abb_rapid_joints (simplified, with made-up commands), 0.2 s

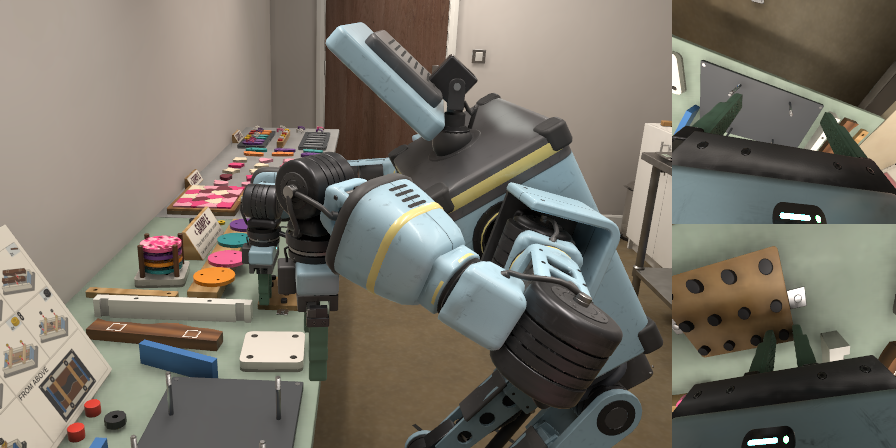R joints 108 37 -79 111 81 -96 80, 470 -147 26, 0 0 -100, 14 99 0, 25. L joints 136 76 -80 118 106 -110 46, 400 384 202, 0 0 -100, 0 100 0, 110. Torso joints 353. Base. Camera 448 1102 604, -10 -94 -32, -100 10 2
T_ROB_R: MoveAbsJ [107.5,37.2,-79.1,111.3,81.0,-96.5,80.5], v10, fine, tool0;
T_ROB_R: g_MoveTo 24.7;
T_ROB_L: MoveAbsJ [136.3,75.6,-80.3,118.1,105.6,-109.9,45.5], v10, fine, tool0;
T_ROB_L: g_MoveTo 110.0;
Set_torso [353.2];
Set_base [0.0,0.0,0.0];

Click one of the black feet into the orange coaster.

T_ROB_R: g_MoveTo 0.0;
Set_base [-0.2,-0.1,0.0];
